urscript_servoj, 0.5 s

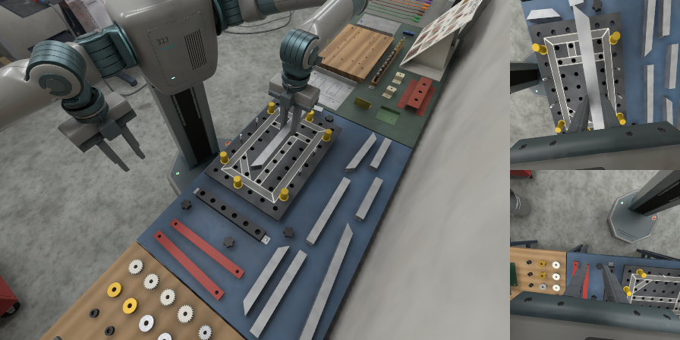R joints 107 63 -77 128 -66 106 -124, 426 -315 257, 0 1 -100, -24 97 1, 38. L joints 111 32 -101 111 106 -84 4, 545 118 183, 1 0 -100, 95 31 1, 25. Torso joints 672. Base. Camera 899 -263 755, -44 30 -85, 60 80 -2
servoj([1.8698, 1.0958, -1.3523, 2.2397, -1.1517, 1.8480, -2.1659]) # right
rq_move(180) # right
servoj([1.9393, 0.5542, -1.7656, 1.9316, 1.8543, -1.4629, 0.0760]) # left
rq_move(206) # left
set_torso([0.672])
set_base([0.000, 0.000, 0.0000])

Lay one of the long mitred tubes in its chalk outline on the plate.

servoj([1.8684, 1.0956, -1.3531, 2.2397, -1.1539, 1.8472, -2.1665]) # right
servoj([1.9575, 0.5134, -1.7510, 2.2651, 1.8389, -1.3669, 0.4297]) # left
rq_move(229) # left
set_base([0.000, 0.000, -0.0001])
